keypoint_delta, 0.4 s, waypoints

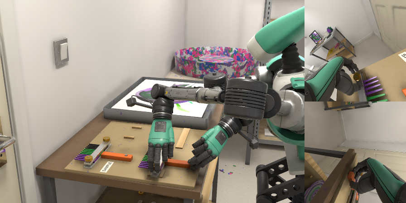R 129 544 1006, -73 65 20, -26 0 -97, 14, tips 15 31 125, 24 65 126, 6 55 124, -10 43 57, -22 41 52. L 8 528 960, -1 100 0, 10 0 100, 32, tips 15 -24 124, 24 -71 126, 6 -71 125, -10 -40 66, -22 -40 59. Base. Camera 577, 0 32 95, 100 0 0

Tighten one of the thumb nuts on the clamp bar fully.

R500501499496500487503500514t503513497i499489497m500500500r500500500l500501499 L500500499500500493502500508t500496501i500506500m500505500r500500500l500500500 B500500500
